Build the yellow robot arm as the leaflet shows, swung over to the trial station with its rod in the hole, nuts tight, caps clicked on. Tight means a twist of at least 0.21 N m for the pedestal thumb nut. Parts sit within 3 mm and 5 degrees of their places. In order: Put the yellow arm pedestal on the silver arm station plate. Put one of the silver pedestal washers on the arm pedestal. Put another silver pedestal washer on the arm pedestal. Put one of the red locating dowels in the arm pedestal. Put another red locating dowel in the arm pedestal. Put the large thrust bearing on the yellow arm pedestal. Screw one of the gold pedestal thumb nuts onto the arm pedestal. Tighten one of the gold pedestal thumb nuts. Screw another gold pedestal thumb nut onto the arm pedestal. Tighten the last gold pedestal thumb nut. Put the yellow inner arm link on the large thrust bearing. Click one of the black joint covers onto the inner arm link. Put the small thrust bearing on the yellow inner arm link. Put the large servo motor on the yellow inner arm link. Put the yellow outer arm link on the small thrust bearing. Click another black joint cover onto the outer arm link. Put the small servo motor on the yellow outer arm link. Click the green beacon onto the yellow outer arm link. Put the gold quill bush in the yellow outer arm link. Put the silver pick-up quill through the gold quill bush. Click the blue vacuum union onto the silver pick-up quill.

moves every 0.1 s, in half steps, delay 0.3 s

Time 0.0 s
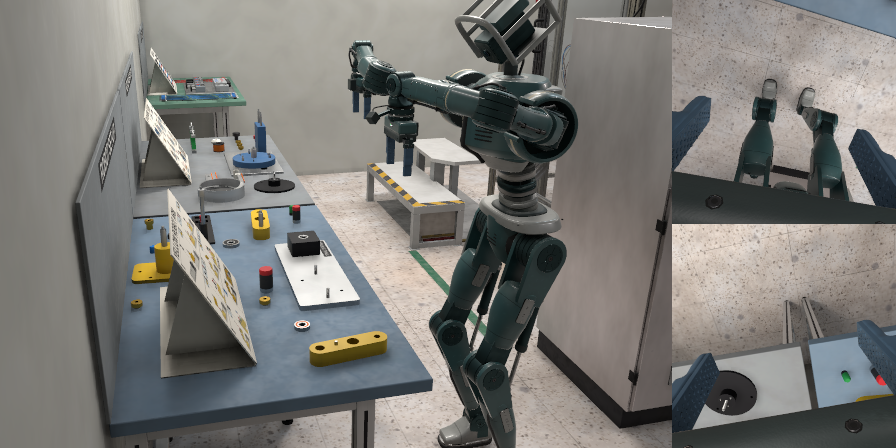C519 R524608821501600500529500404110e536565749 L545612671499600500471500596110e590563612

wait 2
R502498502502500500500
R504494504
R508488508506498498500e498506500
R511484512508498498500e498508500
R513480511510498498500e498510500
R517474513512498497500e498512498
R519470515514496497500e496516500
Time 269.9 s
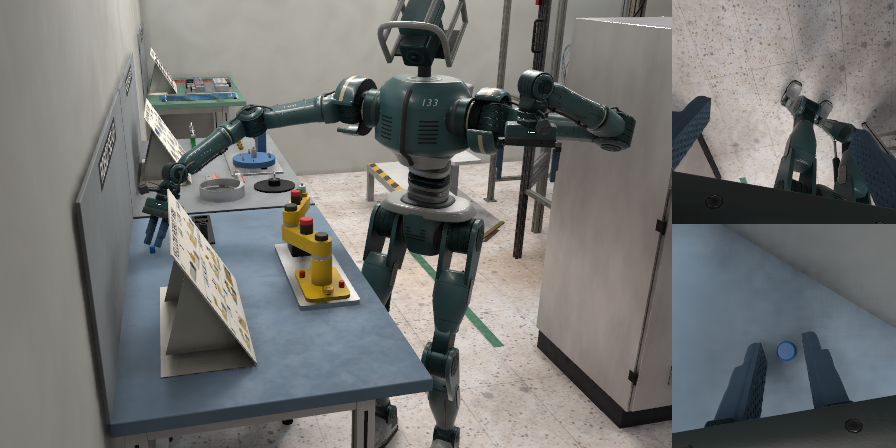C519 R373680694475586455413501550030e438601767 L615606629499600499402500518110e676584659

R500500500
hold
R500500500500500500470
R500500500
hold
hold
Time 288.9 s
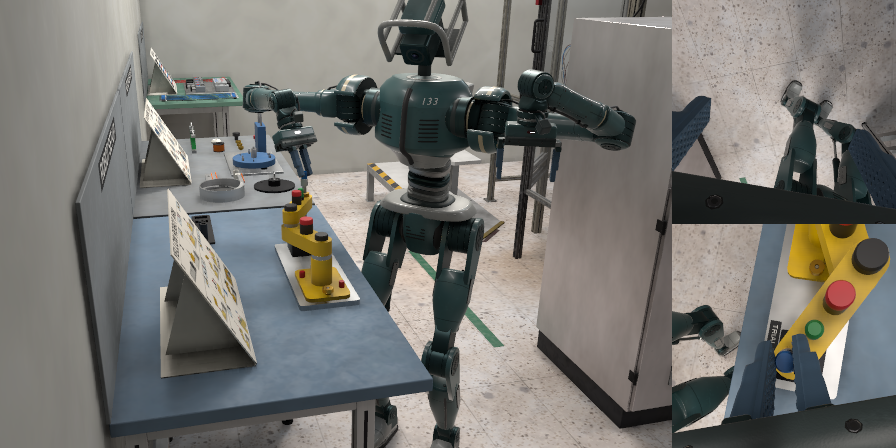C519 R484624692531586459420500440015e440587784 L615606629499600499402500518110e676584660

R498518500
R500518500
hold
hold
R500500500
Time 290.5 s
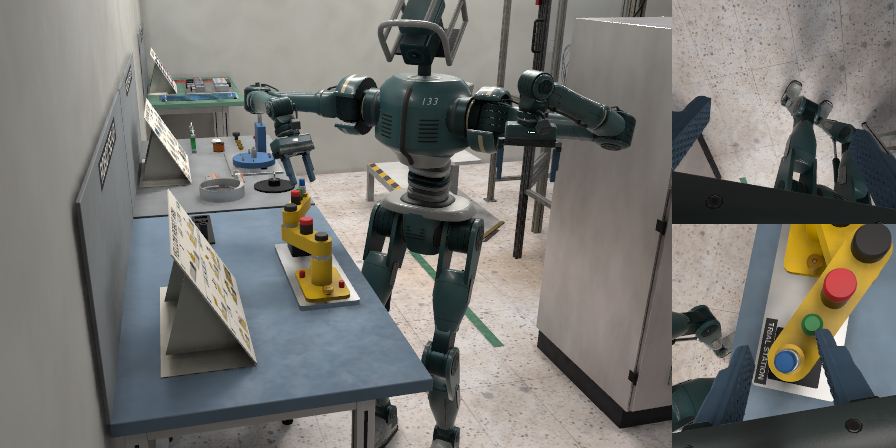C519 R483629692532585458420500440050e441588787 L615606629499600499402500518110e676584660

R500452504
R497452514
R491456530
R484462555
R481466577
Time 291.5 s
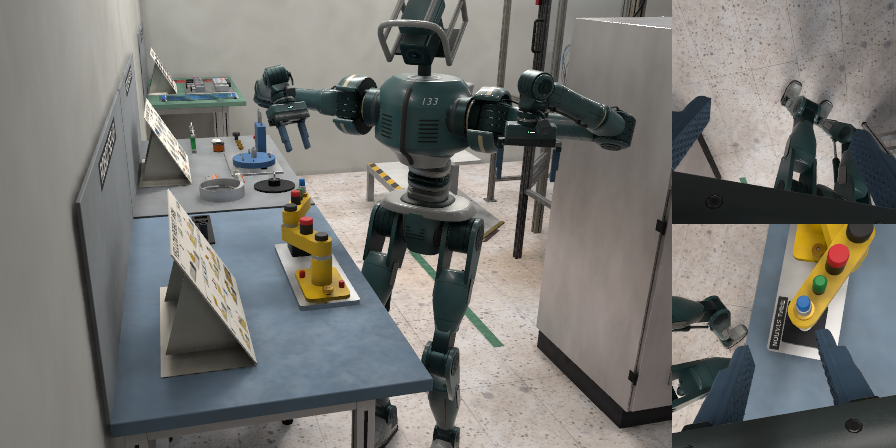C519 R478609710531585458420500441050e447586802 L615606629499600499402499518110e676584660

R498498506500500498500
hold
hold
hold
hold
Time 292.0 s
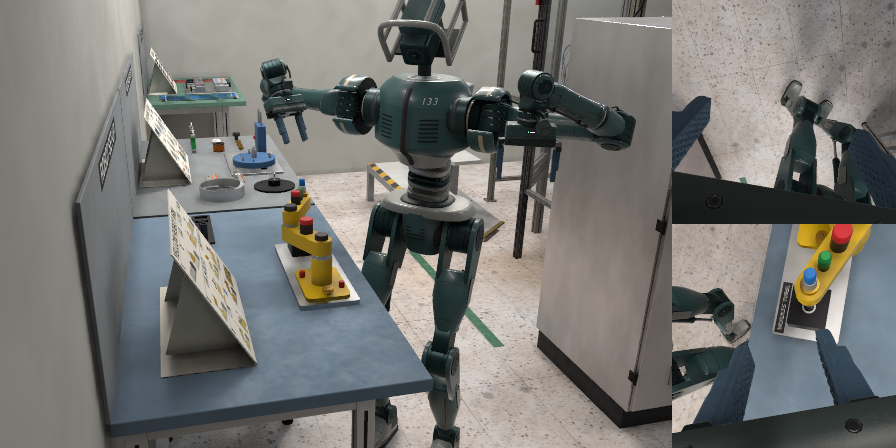C519 R476607718532585458420501440050e454588811 L615606629499600499402499518110e676584660

hold
hold
hold
hold
hold
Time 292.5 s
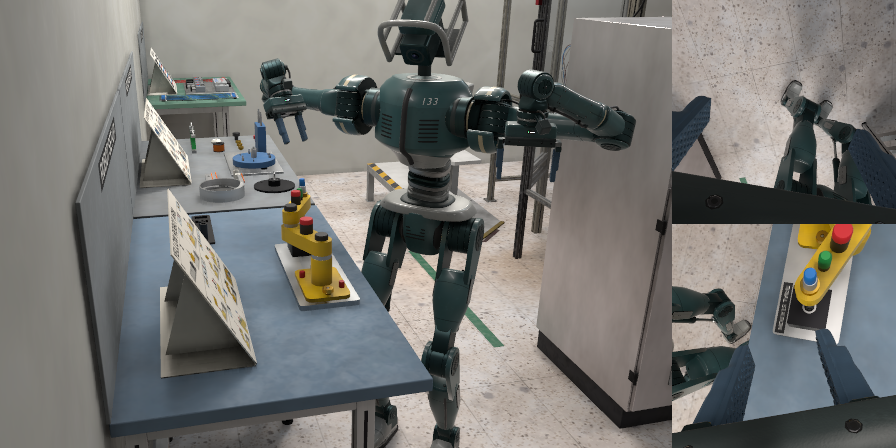C519 R476607718532585458420501440050e454588811 L615606629499600499402500518110e676584660

hold
hold
hold
hold
hold
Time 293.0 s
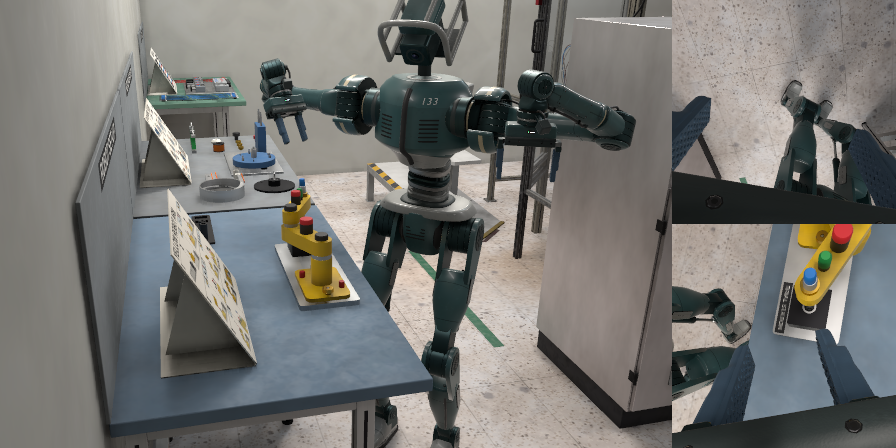C519 R476607718532585458420501440050e454588811 L615606629499600499402500518110e676584660

done
